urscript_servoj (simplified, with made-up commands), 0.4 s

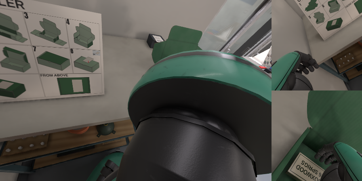R joints -32 6 96 132 65 -88 -5, 103 -586 825, -1 0 -100, 68 -73 -1, 64, tips 15 7 124, 22 86 125, 4 86 125, -12 86 122, -28 89 109. L joints 55 60 -7 130 86 -98 10, 439 219 966, -2 2 -100, -77 64 2, 62, tips 15 -8 124, 21 -86 125, 4 -85 125, -13 -86 121, -27 -88 109. Torso joints 135. Base. Head -62 42. Camera 155 -74 1166, 15 -66 -74, -85 -47 24
right: servoj([-0.5580, 0.1094, 1.6764, 2.3120, 1.1287, -1.5305, -0.0814])
right: rq_move(85)
right: set_thumb([0.015, 0.007, 0.124])
right: set_index([0.022, 0.086, 0.125])
right: set_middle([0.004, 0.086, 0.125])
right: set_ring([-0.012, 0.086, 0.122])
right: set_little([-0.028, 0.089, 0.109])
left: servoj([0.9632, 1.0386, -0.1148, 2.2632, 1.4957, -1.7035, 0.1793])
left: rq_move(89)
left: set_thumb([0.015, -0.008, 0.124])
left: set_index([0.021, -0.086, 0.125])
left: set_middle([0.004, -0.085, 0.125])
left: set_ring([-0.013, -0.086, 0.121])
left: set_little([-0.027, -0.088, 0.109])
set_torso([0.135])
set_base([0.000, 0.000, 0.0000])
set_head([-1.0838, 0.7321])

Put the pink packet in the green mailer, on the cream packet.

right: servoj([-0.6399, 0.3114, 1.8324, 2.3343, 1.3387, -1.7074, 0.0061])
right: rq_move(84)
right: set_thumb([0.015, 0.006, 0.124])
right: set_index([0.021, 0.087, 0.125])
right: set_ring([-0.012, 0.087, 0.122])
left: servoj([0.9642, 1.0383, -0.1157, 2.2625, 1.4954, -1.7036, 0.1790])
left: set_index([0.021, -0.085, 0.126])
left: set_ring([-0.013, -0.085, 0.121])
